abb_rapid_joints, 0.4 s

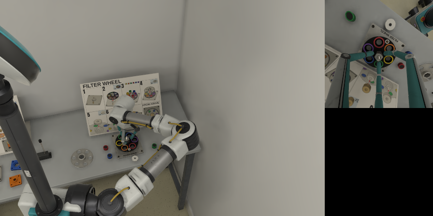R joints 107 44 -114 115 92 -71 -44, 555 -164 56, 4 2 -100, -40 92 0, 36, tips 0 -25 200, 20 12 199, -21 12 200. Torso joints 348. Base. Camera -454 -385 1531, 64 3 -76, 8 -100 4
MoveAbsJ [107.0,43.8,-114.4,115.3,91.6,-71.2,-44.0], vmax, fine, tool0;
g_MoveTo 35.7;
Set_thumb [0.0,-24.8,199.7];
Set_index [20.5,11.9,199.3];
Set_middle [-21.0,12.4,199.6];
Set_torso [348.3];
Set_base [0.0,0.0,0.0];

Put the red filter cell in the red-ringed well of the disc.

MoveAbsJ [113.8,39.7,-110.2,116.0,101.1,-77.0,-27.5], vmax, fine, tool0;
Set_thumb [0.0,-24.7,199.8];
Set_index [21.5,11.9,199.3];
Set_middle [-21.3,12.4,198.9];
Set_base [0.0,0.2,0.0];
